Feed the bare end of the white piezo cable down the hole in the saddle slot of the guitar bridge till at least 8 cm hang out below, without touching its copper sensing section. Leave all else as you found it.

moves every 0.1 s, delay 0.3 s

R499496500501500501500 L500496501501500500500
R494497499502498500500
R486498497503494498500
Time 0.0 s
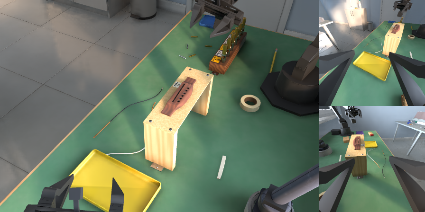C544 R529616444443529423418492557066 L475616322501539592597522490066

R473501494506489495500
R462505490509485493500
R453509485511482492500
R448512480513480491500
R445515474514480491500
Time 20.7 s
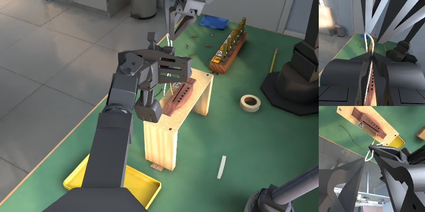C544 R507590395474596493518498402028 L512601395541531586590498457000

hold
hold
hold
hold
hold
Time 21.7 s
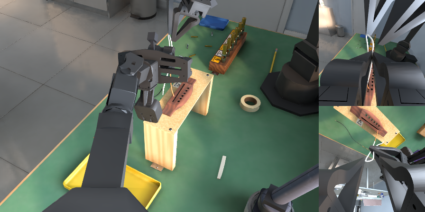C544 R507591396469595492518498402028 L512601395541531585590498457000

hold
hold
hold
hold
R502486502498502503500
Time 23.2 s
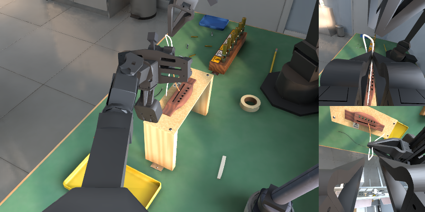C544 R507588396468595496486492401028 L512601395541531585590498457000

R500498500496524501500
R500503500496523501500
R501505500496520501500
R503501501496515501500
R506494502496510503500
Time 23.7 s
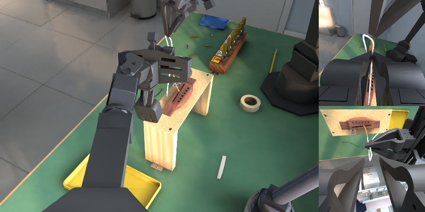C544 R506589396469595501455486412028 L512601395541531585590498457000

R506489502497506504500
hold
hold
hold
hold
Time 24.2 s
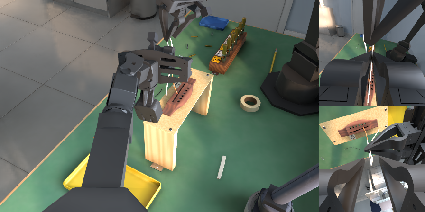C544 R506592396470595503439484422028 L512601395541531585590498457000

hold
hold
hold
hold
hold
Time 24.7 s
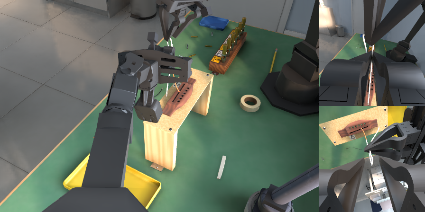C544 R507592396470595503439484422028 L512601395541531585590498457000

hold
hold
hold
hold
hold
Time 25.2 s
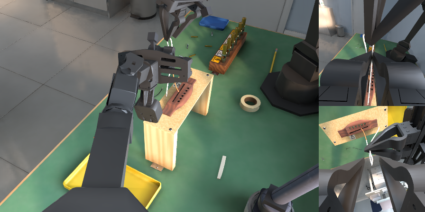C544 R507592396470595503439484422028 L512601395541531585590498457000

hold
hold
hold
hold
R504487504499500504492
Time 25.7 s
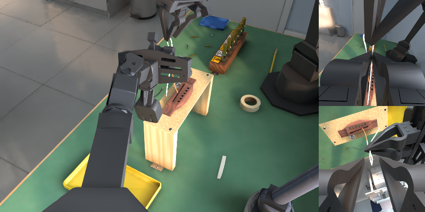C544 R507592396470595503439484422028 L512601395541531585590498457000

R502490505499501504485
R501492505
R500493505498500504483
R501491504
hold
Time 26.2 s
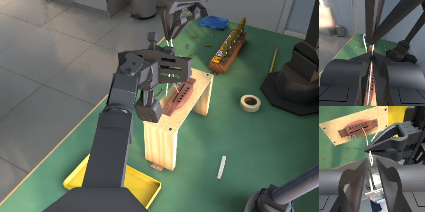C544 R506592397470595504439484422013 L512601395541531585590498457000

R504487503499500503500
hold
hold
hold
R504487502
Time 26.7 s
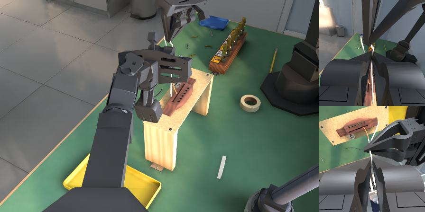C544 R505594397470595503439483423000 L512601395541531585590498457000

hold
hold
hold
hold
hold
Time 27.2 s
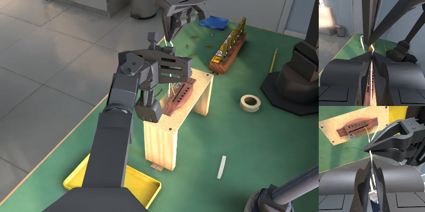C544 R505594397470595504439484423000 L512601395541531585590498457000

hold
hold
hold
hold
hold
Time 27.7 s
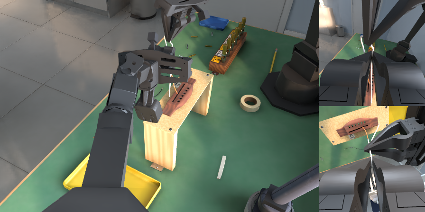C544 R506594397470595504439484423000 L512601395541531585590498457000

hold
hold
hold
hold
hold
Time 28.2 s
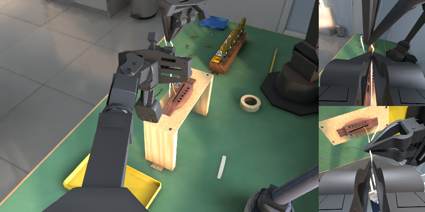C544 R506594397470595504439484423000 L512601395541531585590498457000

hold
L500490500502500500518
R503487502498500504500
hold
L500490499
L498488494
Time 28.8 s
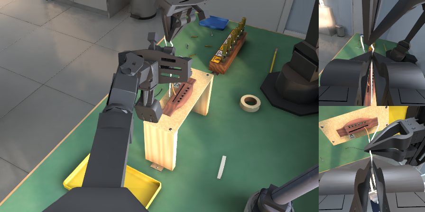C544 R506594397470595504439484423000 L512601395541531585590498457000

L495487488502500499506
L492488480501500500500
R503487504 L491486474501500500514
R499487509499500503500 L494490471501500501500
R495487515499499502500 L499501472500500502523
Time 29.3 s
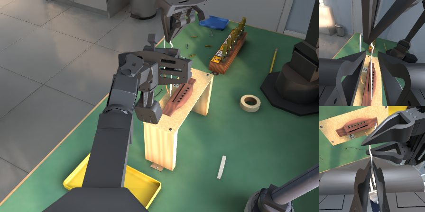C544 R505594397470595503439483423000 L512603394541533585590498457024

R492486521 L504517475498500504500
R490486524 L507526478497500504519
R490488525 L509526481497500504500
R490489524 L508520485498500503500
R493491518 L506508490499500502500
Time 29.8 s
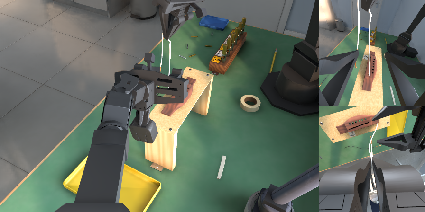C544 R504593400470595503440483422000 L510612386541539583590498457055

hold
R498493505 L502492497
hold
hold
hold
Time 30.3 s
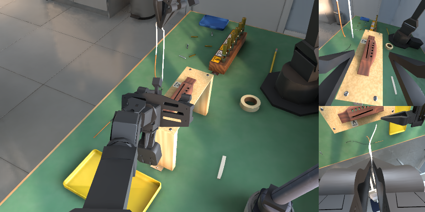C544 R501592408469595503440483422000 L513624381539546580590499456066

hold
hold
hold
hold
hold
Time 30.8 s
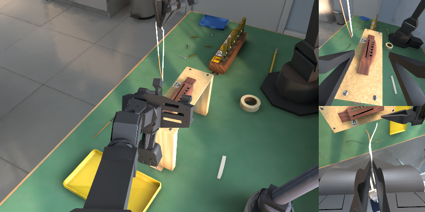C544 R501592408469595503440483422000 L513624381539546580590499456066

hold
hold
hold
hold
hold
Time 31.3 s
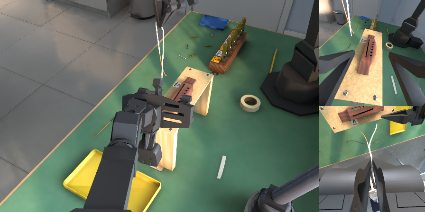C544 R501592408469595503440483422000 L513624381539546580590499456066

hold
hold
hold
hold
hold
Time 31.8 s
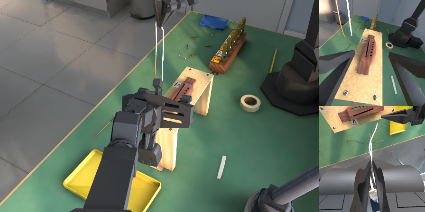C544 R501592408469595503440483422000 L513624381539546580590499456066

hold
hold
hold
hold
hold
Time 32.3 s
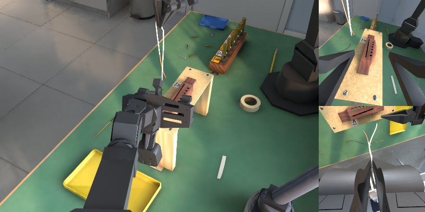C544 R501591408469595503440483422000 L513624381539546580590499456066

hold
hold
hold
hold
hold
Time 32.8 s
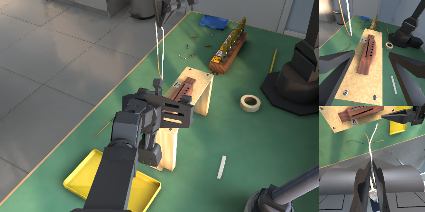C544 R501591408469595503440483422000 L513624381539546580590499456066

hold
hold
hold
hold
hold
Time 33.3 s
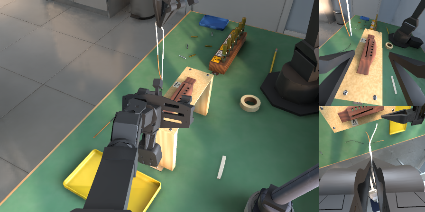C544 R501591408469595503440483422000 L513624381539546580590499456066

hold
hold
hold
hold
hold
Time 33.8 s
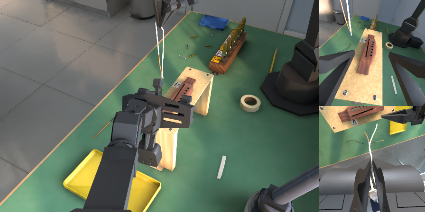C544 R501591408469595503440483422000 L513624381539546580590499456066

hold
hold
hold
hold
hold
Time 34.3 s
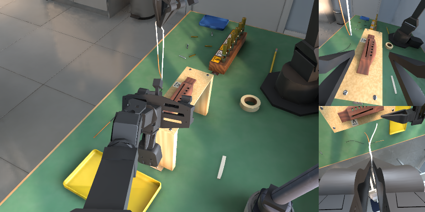C544 R501591408469595503440483422000 L513624381539546580590499456066

hold
hold
hold
hold
hold
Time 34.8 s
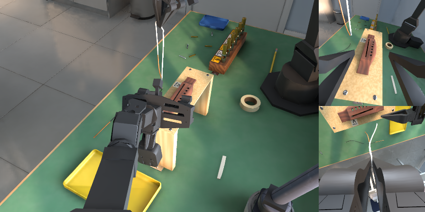C544 R501591408469595503440483422000 L513624381539546580590499456066

hold
hold
hold
hold
hold
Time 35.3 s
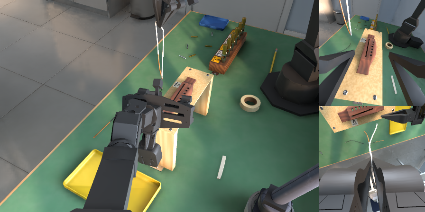C544 R501591408469595503440483422000 L513624381539546580590499456066

hold
hold
R501493501500499502500
R504489501502496504500
R507484501504492506500
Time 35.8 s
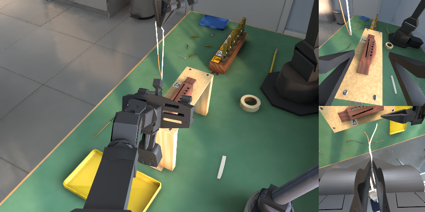C544 R501591408469595503440483422000 L513624381539546580590499456066

R509483500506486508500
R510481499507482509500
R510482499508480510500
R510484499509480510500
R511487499510480510500
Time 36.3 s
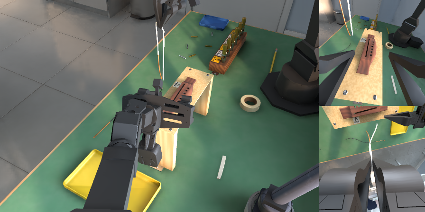C544 R501592408467594505448486416000 L513624381539546580590499456066

R513488498510480509500
R514489498509479509500
R514490498509479509500
R515491497509479509500
R516492496509480510500
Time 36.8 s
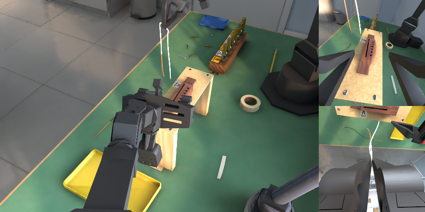C544 R503592407459591507473495404000 L513624381539546580590499456066

R518493495509480509500
R519493495509480509500
R520493495509480509500
R520494495508481509500
R520494495507482508500
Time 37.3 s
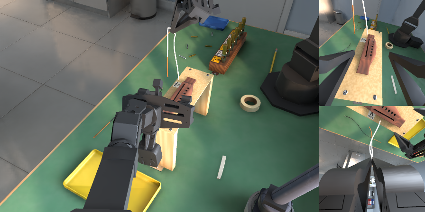C544 R508594405451587506501508400000 L513624381539546580590499456066

R519494495506485507500
R517493495505488507500
R515492496504490506500
R511491498
hold
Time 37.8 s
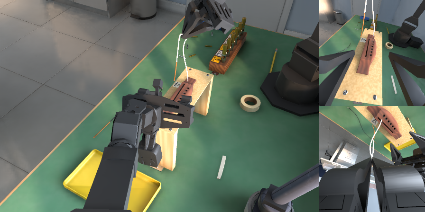C544 R514596403445583504524520405000 L513624381539546580590499456066

hold
hold
R503489501
hold
hold
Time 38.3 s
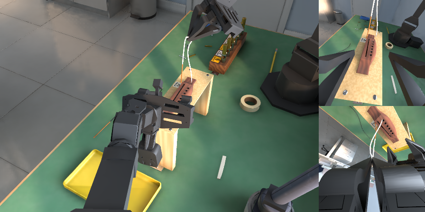C544 R517597402443582503529524407000 L513624381539546580590499456066

R497492501500500502500
R491495502502500501500
R485496503504500500500
R481497504505500498500
R480496504505501498500
R480496503505501498500
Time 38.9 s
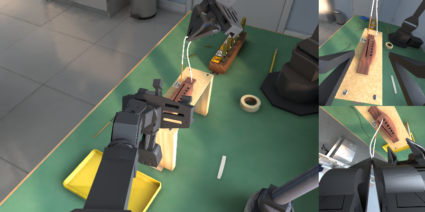C544 R516597402443582504530525408000 L513624381539546580590499456066

R483497501505500499500
R487498499505500500500
R495495499503500501500
R502492500500501503500
R507490499
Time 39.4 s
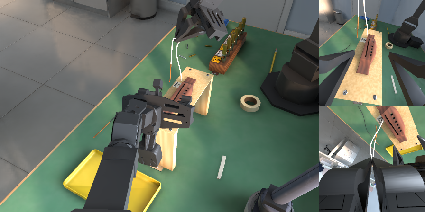C544 R509598402447584510531530410000 L513624381539546579590499456066

R510491499
R512490499
R512488499499500503500
hold
hold
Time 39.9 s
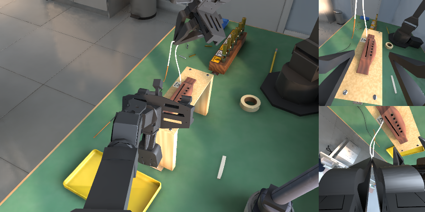C544 R509599402447584512530532410000 L513624381539546579590499456066

hold
hold
hold
hold
hold
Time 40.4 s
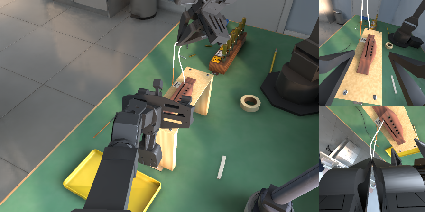C544 R511599401447584512530532410000 L513624381539546579590499456066

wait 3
R501493502499501502500
R497498502498502501500
R496500502498503501500
R495501503498504501500
hold
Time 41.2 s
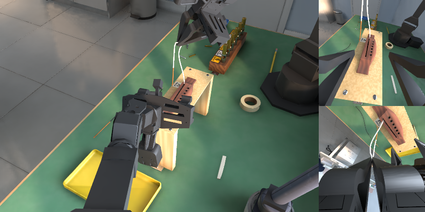C544 R511599401447584512530532410000 L513624381539546579590499456066

R497499501499502501500
hold
R498497501
hold
hold
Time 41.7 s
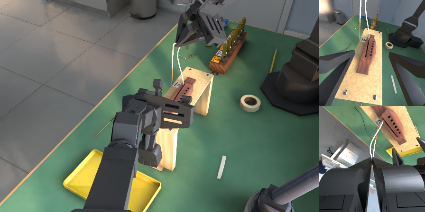C544 R510600401448584513527531409000 L513624381539546579590499456066

hold
hold
R499497501500501501500
R500498502500501500500
R500499502
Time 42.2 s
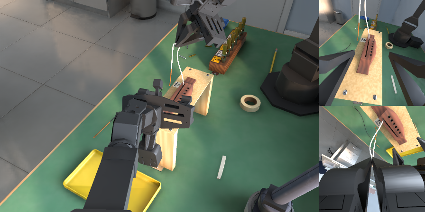C544 R510601402448585513527531409000 L513624381539546579590499456066

hold
hold
R500499501
hold
hold
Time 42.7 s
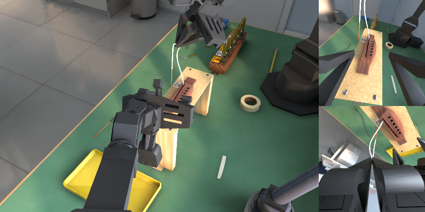C544 R510601402448585513527531409000 L513624381539546579590499456066

R502491502499500502500
R504485504498500503500
R504483504498500504500
hold
R504483504
hold
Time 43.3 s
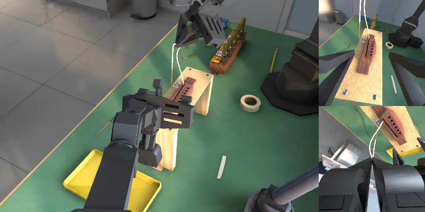C544 R510601402449585513527531409000 L513624381539546579590499456066

R504485503
hold
hold
hold
hold
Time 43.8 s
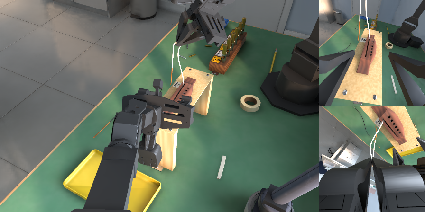C544 R510600402448584513527530409000 L513624381539546579590499456066

hold
R502492501499500502500
R501497499500500501500
R500499499500500500500
R500500499
R499501499501500500500
R499501499
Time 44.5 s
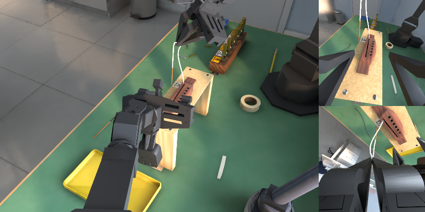C544 R511600402448584513527530409000 L513624381539546579590499456066

R499501500501500500500
hold
hold
hold
hold
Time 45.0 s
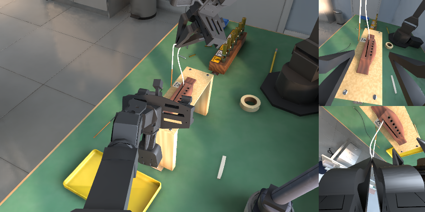C544 R510601401449585513527531409000 L513624381539546579590499456066

R500498502500501500500
R500498504
R500498505500502499500
R500498505
R500498504
R499497503501501500500
R499499502
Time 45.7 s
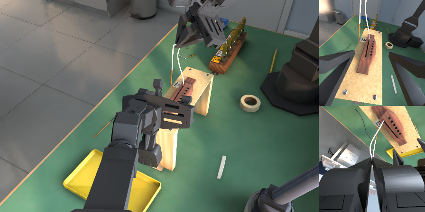C544 R510601402449585514527531409000 L513624381539546579590499456066

R498500502501501500500
R498501501501501500500
R498502501501501499500
R498501501
R498499501500500500500
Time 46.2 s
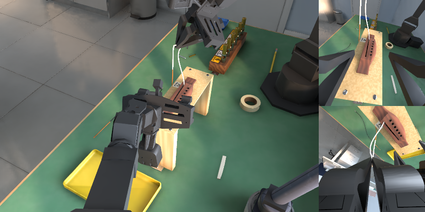C544 R510602403451586515526531409000 L513624381539546579590499456066

hold
hold
hold
hold
hold
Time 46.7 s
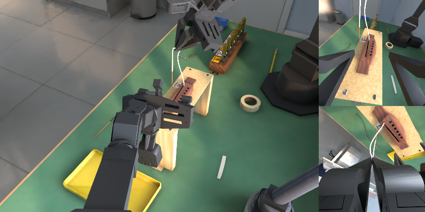C544 R510604403453586516527532409000 L513624381539546579590499456066

hold
R503494500499500505500
R507494499499499508500
R511498496500499513500
R515498493502499517500
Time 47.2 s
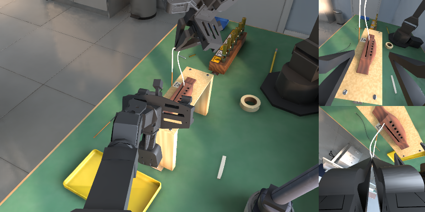C544 R510604403453587516527532409000 L513624381539546579590499456066

R516502491503498518500
R516507491504498516500
R512513493504498511500
R507518495503498505500
R504518498501498501500
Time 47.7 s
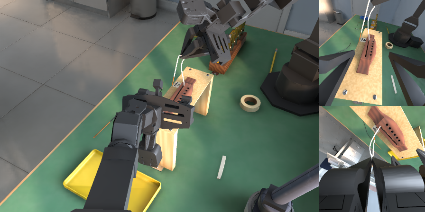C544 R514609401441579519521538410000 L513624381539546579590499456066

R501517501498498498500
R500517502495499495500
R498516504492500493500
R495513504489500491500
R493511503487500491500
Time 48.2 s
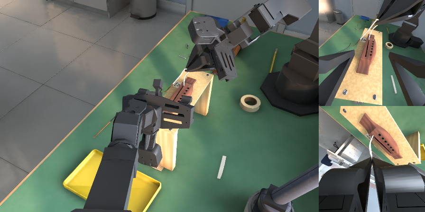C544 R516616399438576520522541411000 L513624381539546579590499456066

R492510503487500491500
R492509503487500492500
R494511504490500493500
R497513504492501494500
R498510503495501496500
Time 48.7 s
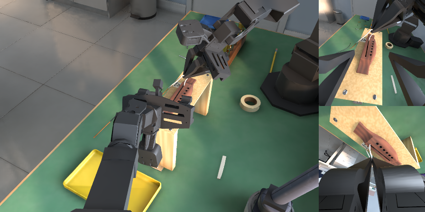C544 R516623401449586509527526407000 L513624381539546579590499456066

hold
hold
hold
hold
hold
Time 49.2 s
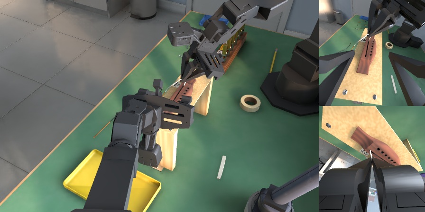C544 R515627402456590502528516405000 L513624381539546579590499456066

R499500500
hold
hold
hold
hold
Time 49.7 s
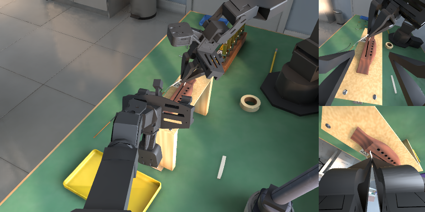C544 R515627402456590502528516405000 L513624381539546579590499456066

hold
hold
hold
hold
hold
